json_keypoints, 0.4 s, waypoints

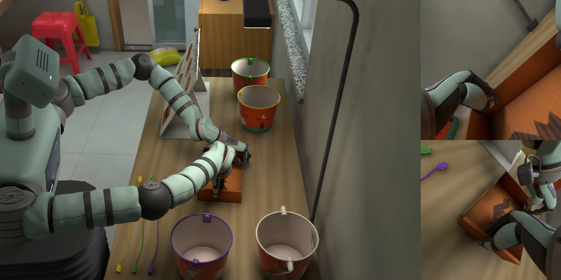R 576 68 33, -8 -28 -96, 25 92 -29, 12, tips 17 27 105, 18 50 105, 3 53 106. L 680 200 38, 28 -2 -96, -96 7 -28, 0, tips 12 -34 103, 18 -41 105, 5 -43 104. Base. Camera 466 -904 1041, 7 78 -63, 100 -9 0
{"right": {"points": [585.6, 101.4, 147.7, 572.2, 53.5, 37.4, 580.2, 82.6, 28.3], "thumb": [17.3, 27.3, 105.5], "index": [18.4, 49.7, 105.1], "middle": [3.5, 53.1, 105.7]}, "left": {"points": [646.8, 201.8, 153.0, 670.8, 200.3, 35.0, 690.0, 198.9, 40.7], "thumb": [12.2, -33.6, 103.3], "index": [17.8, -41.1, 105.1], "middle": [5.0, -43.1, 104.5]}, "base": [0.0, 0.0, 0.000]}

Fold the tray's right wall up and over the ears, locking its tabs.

{"right": {"points": [586.6, 101.3, 145.6, 574.1, 58.3, 33.8, 579.3, 76.7, 28.0], "thumb": [20.0, 55.3, 93.6], "index": [17.0, 30.8, 95.7], "middle": [3.9, 41.8, 99.8]}, "left": {"points": [647.6, 202.6, 144.7, 671.5, 201.2, 26.7, 690.7, 199.8, 32.3], "thumb": [16.8, -62.4, 87.0], "index": [15.0, -19.2, 93.1], "middle": [4.1, -32.3, 98.5]}, "base": [0.0, 0.4, 0.000]}
